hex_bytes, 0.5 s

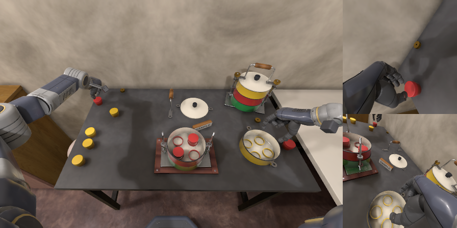R 378 488 318, -15 98 -10, -56 0 83, 34, tips 15 13 125, 16 81 126, 7 44 74, -10 40 66, -22 39 59. L -405 570 612, -33 94 5, -14 0 -99, 20, tips 15 -29 124, 21 -64 126, 4 -64 126, -12 -65 121, -27 -67 109. Base. Head 0 50. Camera 1416, 0 77 64, 100 0 0

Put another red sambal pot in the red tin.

2F95C09CE7E180D862A41800800800800800800800800800800800800800800800800800800800800800CBE800800800800800800800800800800800800800800800800800800800800
